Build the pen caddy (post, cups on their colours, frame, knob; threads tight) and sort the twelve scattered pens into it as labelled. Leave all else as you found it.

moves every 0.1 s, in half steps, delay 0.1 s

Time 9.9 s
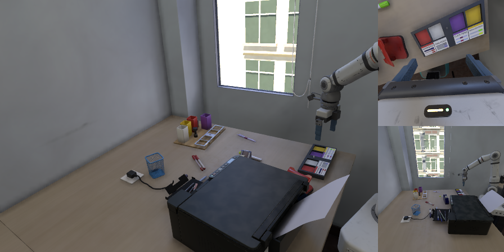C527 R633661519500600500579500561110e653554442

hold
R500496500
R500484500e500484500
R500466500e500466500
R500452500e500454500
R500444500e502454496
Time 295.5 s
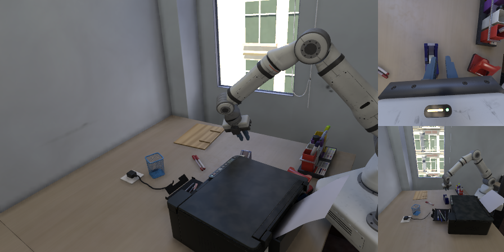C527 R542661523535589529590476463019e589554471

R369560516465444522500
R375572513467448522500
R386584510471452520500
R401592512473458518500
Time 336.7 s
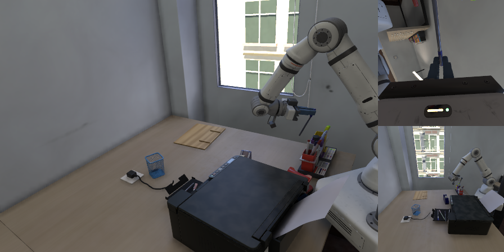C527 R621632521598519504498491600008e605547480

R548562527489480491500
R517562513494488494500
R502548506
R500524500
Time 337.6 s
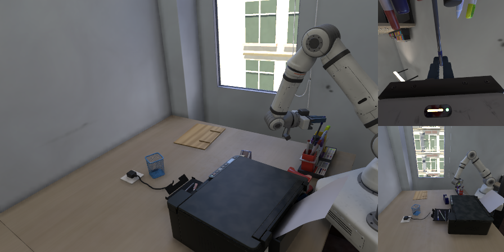C527 R633645527598514516484500599008e603553488

R496538498
R494552500
R494554500
R496554498
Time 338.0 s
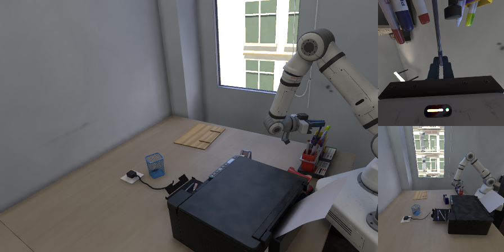C527 R633651527598514516484500599008e600557491

R494554498
R494546498
R496532498500502502511
R500516500
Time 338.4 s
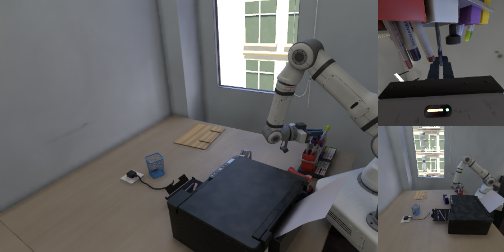C527 R632662527598514516484500599008e594565496

R502506500
hold
hold
hold
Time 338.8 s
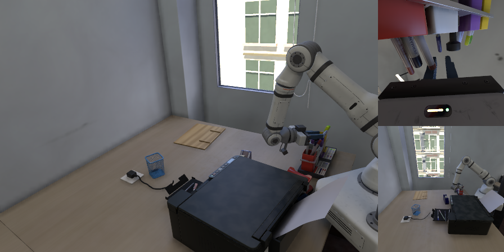C527 R632664527598514515485499599019e593567497

R486482499
R472466496500500500509
R455452491504504502500
R445448485508508506500
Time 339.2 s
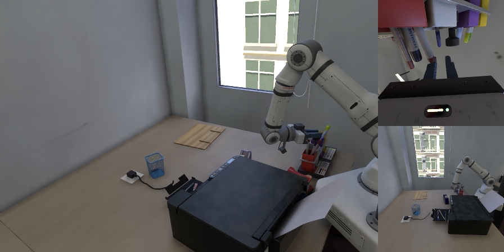C527 R628660526598514515485499599025e593563493

R422448474515516509500
R400454462523524513500
R383466453527530516500
R377478449531534520500
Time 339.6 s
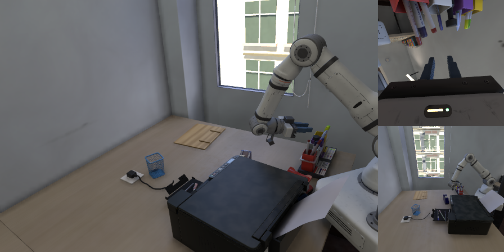C527 R614651522598519507495489599028e592559487

R377484447533536522500
R375488445535540522500
R373492445537542524500
R371496447539544524500
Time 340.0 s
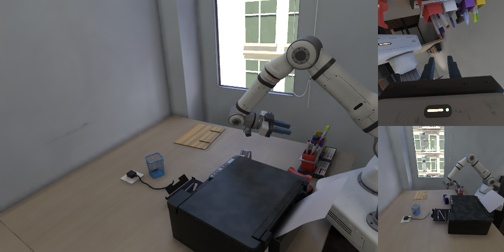C527 R589647511594534490522468592028e587560481

R371500447542544526500
R371504447542544526500
R369506449542546528500
R367508449542548528500
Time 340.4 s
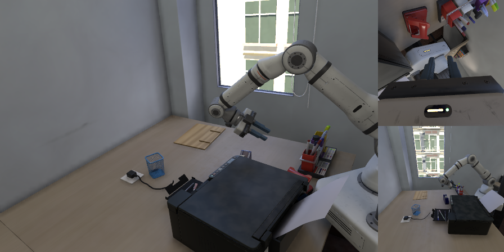C527 R562647501581554476553451569028e582562476

R367510451544548528500
R367514451544548528500
R367520453544546528500
R367526455542546528500
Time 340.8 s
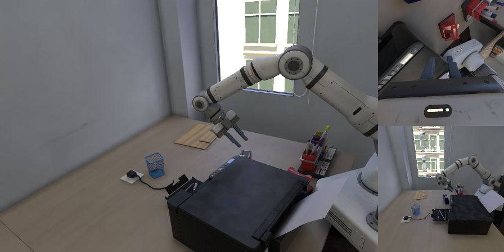C527 R536648491560575473579448533028e577565471

R367532457542546528500
R369538459542546528500
R372546461540544526500
R374554463538540526500
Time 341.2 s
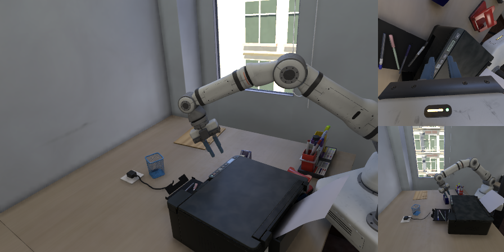C527 R509654482538591482591460492028e570570465

R378560465537538524500
R382564465535536522500
R388572466531534520500
R396580470529532520500
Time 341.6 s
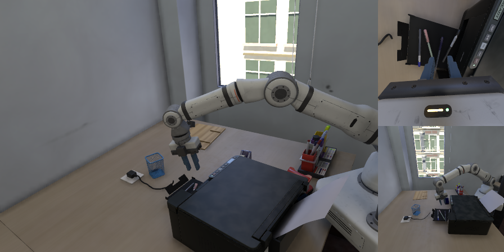C527 R485665475521598499590480460028e560584457

R425586480525526517500
R457584490519518513500
R482570499
R494548502
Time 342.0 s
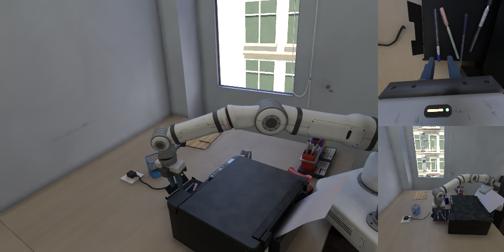C527 R469681470512599512582498443028e553603451

R498526500
hold
hold
hold
